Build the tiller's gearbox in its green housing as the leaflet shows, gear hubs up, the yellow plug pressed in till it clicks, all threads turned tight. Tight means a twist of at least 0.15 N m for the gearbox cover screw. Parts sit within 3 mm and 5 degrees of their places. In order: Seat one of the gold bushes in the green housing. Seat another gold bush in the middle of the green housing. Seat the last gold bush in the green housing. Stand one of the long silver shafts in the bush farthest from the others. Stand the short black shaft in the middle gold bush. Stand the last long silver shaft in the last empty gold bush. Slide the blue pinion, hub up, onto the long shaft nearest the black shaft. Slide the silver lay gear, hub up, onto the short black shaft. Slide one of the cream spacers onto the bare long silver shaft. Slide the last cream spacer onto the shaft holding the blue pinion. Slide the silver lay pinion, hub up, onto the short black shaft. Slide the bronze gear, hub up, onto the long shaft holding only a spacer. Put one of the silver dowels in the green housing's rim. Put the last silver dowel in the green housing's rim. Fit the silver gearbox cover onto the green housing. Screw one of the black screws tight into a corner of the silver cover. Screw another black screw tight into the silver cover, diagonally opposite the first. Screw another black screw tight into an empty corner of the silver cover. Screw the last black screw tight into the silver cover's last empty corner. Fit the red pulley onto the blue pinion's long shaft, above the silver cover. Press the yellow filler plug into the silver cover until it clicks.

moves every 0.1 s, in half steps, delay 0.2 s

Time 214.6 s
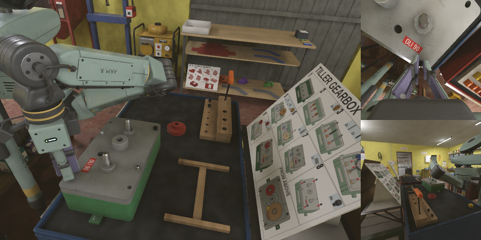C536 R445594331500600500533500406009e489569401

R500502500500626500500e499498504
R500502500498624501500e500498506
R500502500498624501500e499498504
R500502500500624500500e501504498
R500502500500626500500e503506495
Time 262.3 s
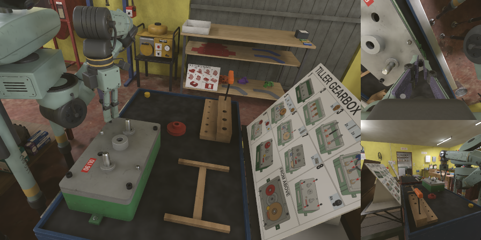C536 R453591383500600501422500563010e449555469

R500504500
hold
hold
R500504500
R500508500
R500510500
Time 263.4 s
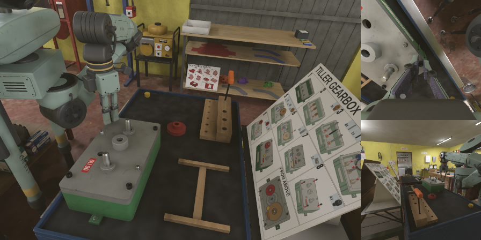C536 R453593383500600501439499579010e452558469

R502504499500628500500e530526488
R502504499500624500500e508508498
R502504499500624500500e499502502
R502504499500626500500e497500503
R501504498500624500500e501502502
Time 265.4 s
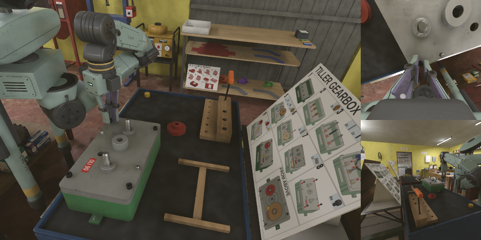C536 R453594383499600499430499428010e468570464

R500502500500576500509e521518486
R500502500
hold
hold
hold
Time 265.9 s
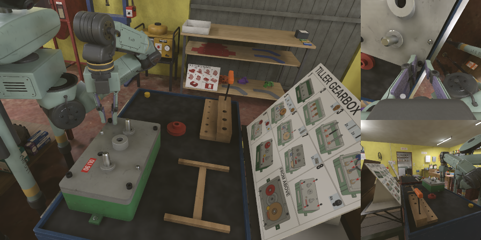C536 R453594383499600500403499476019e471573462

R500500500500450500500
R500500500500400500500e418434542
R501498502500376500500
R500498500500376500500e411434530
R502500499500376500500e448464514
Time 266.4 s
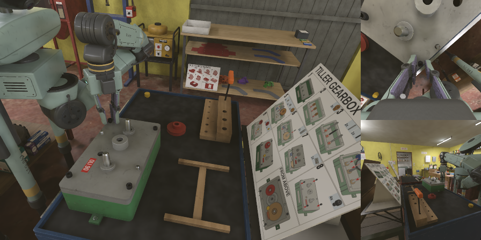C536 R453594383499600500431500428019e458563468

R502500499500378500500e479488506
R500500500498378501500e493498504
R500500500498376501500e495498503
R500500500500376500500e496498501
R502500499500378500500e506504498
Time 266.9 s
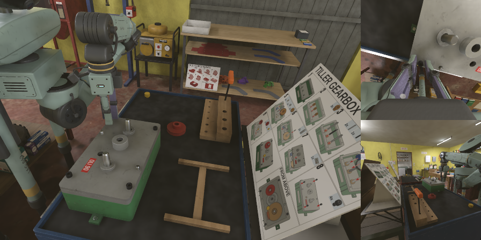C536 R453594383500600499524499403019e450558470

R500500500500376500500e506504498
R500500500500374500500e502500499
R501500502500376500500e498498499
R501500502500376500500e496496499
R500500500500374500500e499498498
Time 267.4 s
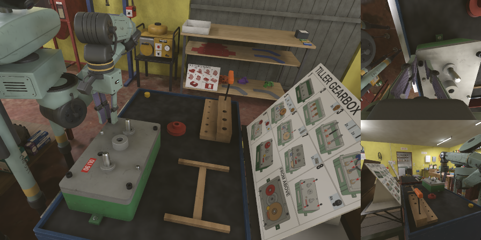C536 R454594383501600500599499489019e450557470

R500500500500376500500e505502497
R500500500500378500500e506502498
R500500500500378500500e500498500
R498500501500376500500e496496499
R498500501500376500500e494496500
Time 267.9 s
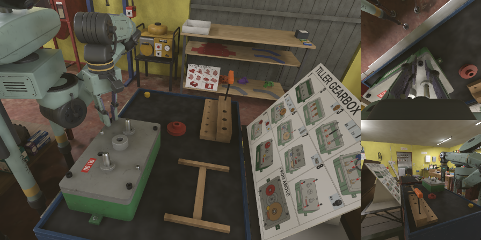C536 R454594383501600500553499585019e450557470

R500500500500374500500e504502499
R500500500500374500500e508504498
R500500500500376500500e502502499
R500500500500382500481e486490502
R500500500500424500500e486490502
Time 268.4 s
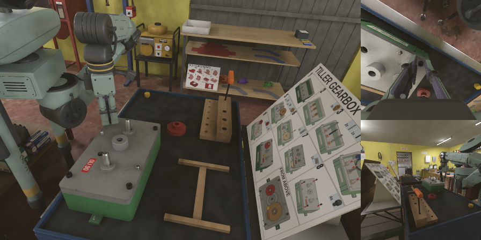C536 R453594383500600501448499585019e450557470

hold
hold
hold
R500500500500500500500
R500500500500508500500
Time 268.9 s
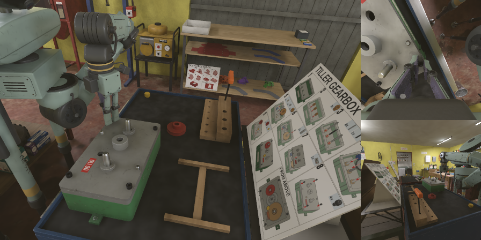C536 R453594383500600501422499563011e449556470

R500500500500550500500
R500500500500596500500e584560480
R500500500501620502500
R502500499501624502500e579562471
R502500499500622500500e530524488
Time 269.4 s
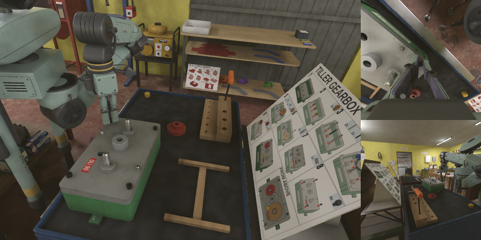C536 R453594383500600501469499595010e462566466

R502500499500622500500e502502499
R502500499500626500500e498500501
R500500500500624500500e504506499
R500500500500624500500e506506498
R499500498500622500500e497498503
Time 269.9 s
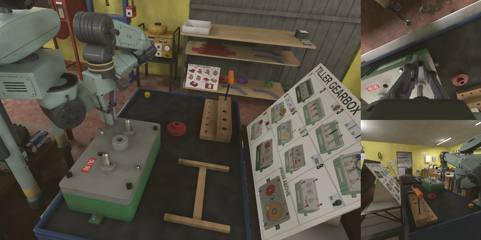C536 R454594383501600500563499578010e466569465

R499500498500624500500e495496503
R499500498500626500500e500500500
R499500498500626500500e506504498
R499500498500624500500e506506498
R499500498500622500500e497498503
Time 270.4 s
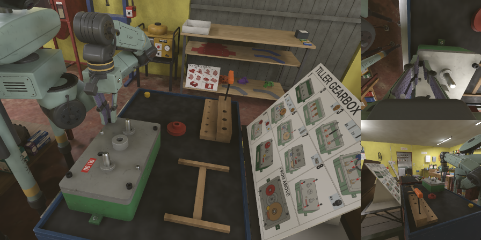C536 R454594383501600500597499477010e467570465

R499500498500622500500e495496503
R498500501500622500500e500500500
R498500501500624500500e506506498
R498500501500626500500e505504497
R498500501500624500500e501500498
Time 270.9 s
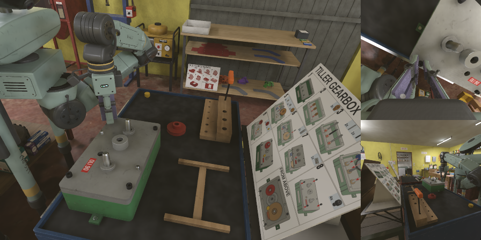C536 R454594383500600499523499403010e467570465

R500500500500626500500e496496501
R500500500500626500500e496496501
R498500501500624500500e514510492
R500500500500614500500e544536472
R500500500500574500500
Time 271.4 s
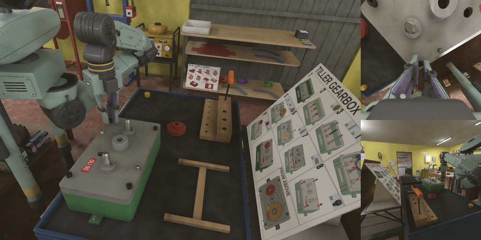C536 R453594383499600500422499437010e467570464

R500500500500530500500
hold
hold
R500500500500500500510
R500500500500500500509
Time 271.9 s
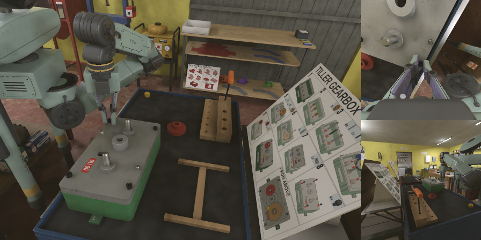C536 R453594383499600500403500476010e474576460

R500500500
hold
R500500500500490500500
R500500500500450500500e460466527
R500500500500406500500
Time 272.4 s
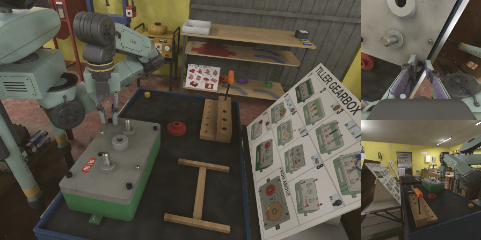C536 R453594383499600500403499476019e474576460

R500498500500382500500e401422549
R500498500498376501500
R502500499498378501500e427450523
R502500499500378500500e467478509
R502500499500378500500e490494503
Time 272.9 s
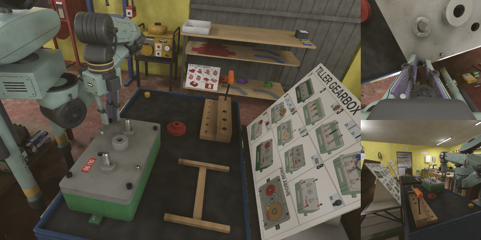C536 R453594383499600500459499409019e455561469

R500500500500378500500e497500503
R500500500500374500500e495498503
R500500500500376500500e492496502
R500500500500376500500e504504501
R501500502500378500500e508506500
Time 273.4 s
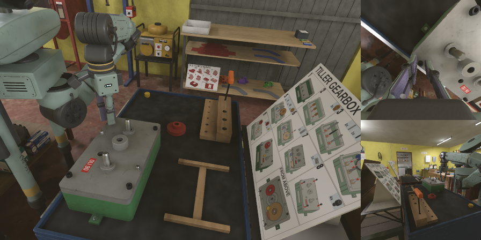C536 R454594383500600500563500423019e450557470

R501500502500378500500e502502499
R500500500500374500500e496496499
R500500500500374500500e494494500
R500500500500374500500e496494499
R501500502500376500500e506504498
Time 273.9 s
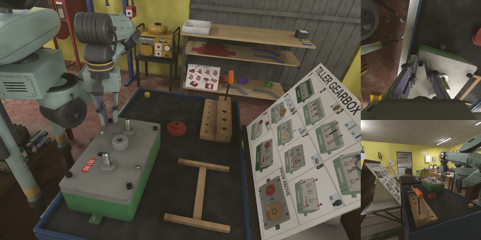C536 R454594383500600500598500522019e450557470

R498500501500376500500e508504498
R500500500500376500500e501500498
R500500500500374500500e498496499
R500500500500378500500e498498499
R498500501500376500500e506504498
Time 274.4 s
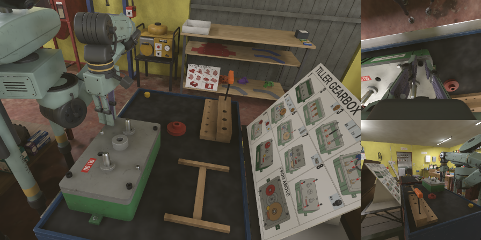C536 R454594383500600500512500599019e450557470

R498500501500374500500e499500498
R500500500500384500481e494494500
R500500500500426500500e496496499
hold
hold
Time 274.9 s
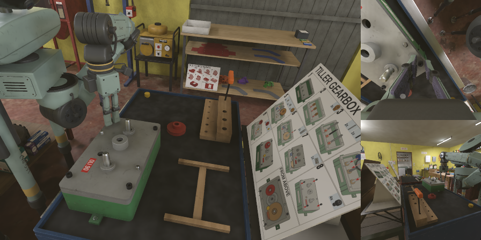C536 R453594383500600501426500567017e450556470

R500500500500500500500
hold
R500500500500508500500
R500500500500550500500
R500500500500596500500e583560478
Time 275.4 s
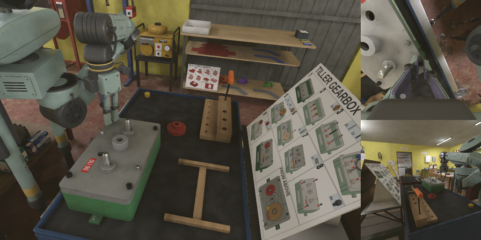C536 R453594383500600500423500563010e449557470

R502500499501622502500
R502500499501626502500e571554471
R502500499500626500500e529524486
R502500499499622498500e506506498
R502500499500622500500e497498503
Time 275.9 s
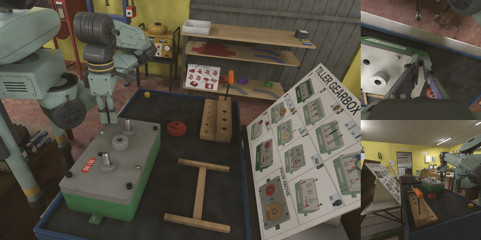C536 R453594384500600501502499600010e466569465

R500500500500624500500e495496503
R499500498500624500500e498500501
R499500498500626500500e504504499
R499500498500624500500e502502499
R499500498500624500500e497498503
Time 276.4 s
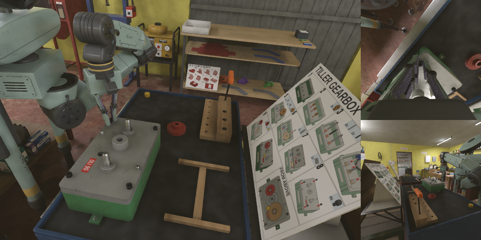C536 R454594383501600500590499544010e466569465

R499500498500624500500e497498503
R499500498500624500500e502502499
R499500498500624500500e506506498
R499500498500624500500e500500500
R498500501500624500500e495496503
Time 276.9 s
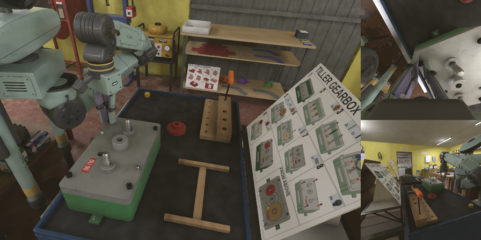C536 R454594383500600499578499438010e467570465

R498500501500622500500e499498502
R498500501500622500500e504504499
R498500501500624500500e507506496
R498500501500622500500e505504497
R500500500500624500500e496496501
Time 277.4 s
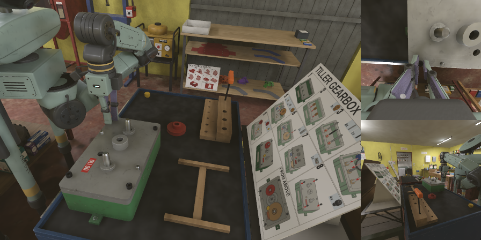C536 R453594383500600499468499405010e467570464

R500500500500626500500e511508493
R500500500500618500500e523518486
R500500500500574500500e520516489
hold
hold
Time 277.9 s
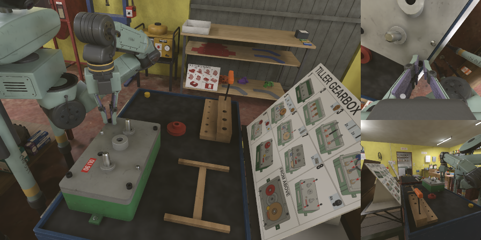C536 R453594383499600500403499474010e471573462

R500500500500500500500
R500500500500500500510
R500500500500500500509
hold
hold
R500500500500492500500
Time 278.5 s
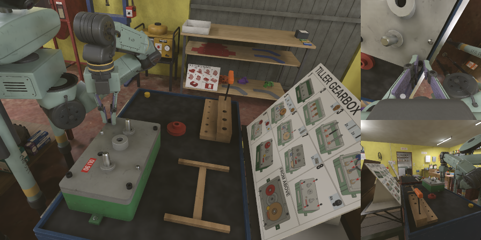C536 R453594383499600500403499476015e471573462

R500500500500450500500
R500500500500406500500e422438541
R500500500500382500500
R502500499500376500500e411436530
R502500499498376501500e448466516
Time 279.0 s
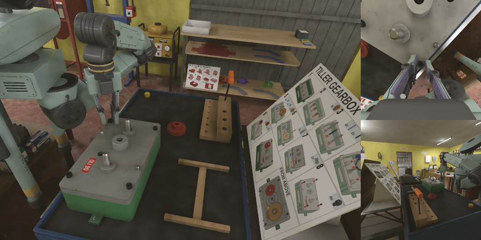C536 R453594383499600500416499445019e463567466

R502500499498378501500e477488508
R500500500500378500500e493496504
R500500500500376500500e496498501
R500500500500378500500e498500501
R501500502500378500500e504506501
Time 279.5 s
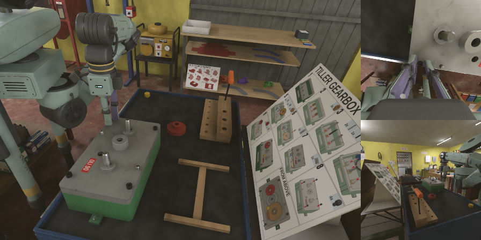C536 R453594383500600499513499401019e450557470

R501500502500374500500e506504498
R500500500500374500500e502500499
R500500500500376500500e498496499
R500500500500376500500e496496499
R501500502500376500500e499500498
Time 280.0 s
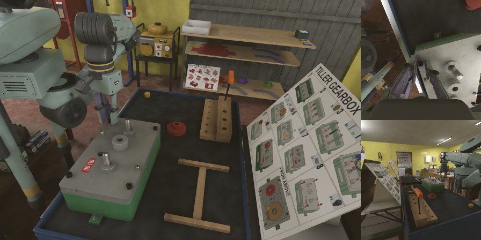C536 R454594383500600499594499467019e450558470

R501500502500374500500e506504498
R500500500500376500500e506502498
R500500500500374500500e499498498
R498500501500378500500e496496499
R500500500500376500500e501500498
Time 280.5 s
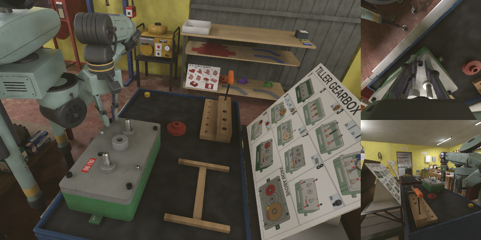C536 R454594383501600500570500571019e451557470

R500500500500376500500e508504498
R500500500500378500500e504502499
R498500501500376500500e498498499
R498500499500384500481e484488500
R499500498500428500500e486490502
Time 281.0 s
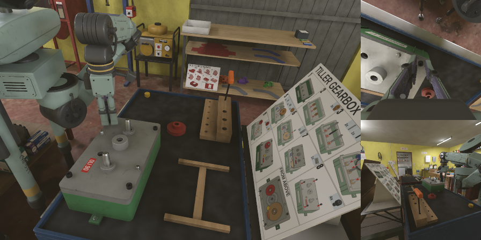C536 R453594383500600501457499590019e450557470

R500500500500472500500
hold
R500500500500500500500
hold
R502500499500508500500
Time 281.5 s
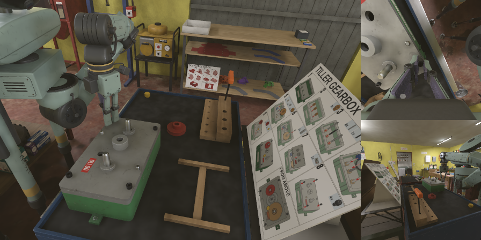C536 R453594383500600500423499563011e448556470

R501500502500550500500
R501500502500594500500e584560480
R502500501500620500500
R502500499500626500500e580562467
R502500499500622500500e527522487
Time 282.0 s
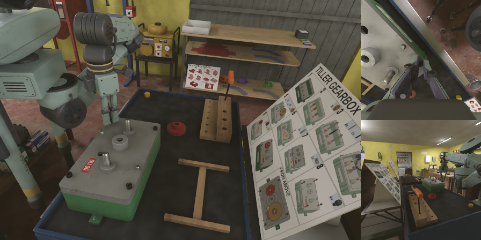C536 R453594383500600501447500585010e456562469

R502500499500622500500e502502499
R502500499500622500500e499500502
R502500499500622500500e504504499
R499500498500622500500e505504497
R499500498500624500500e495496503
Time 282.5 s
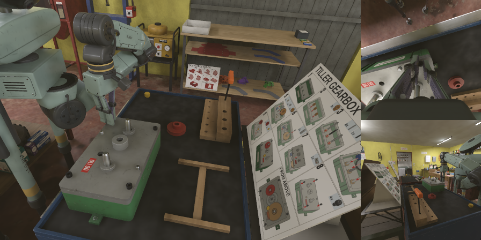C536 R454594383501600500554499584010e466569465

R499500498500622500500e493496504
R499500498500622500500e500500500
R499500498500626500500e506506498
R499500498500626500500e506504498
R499500498500626500500e504504499
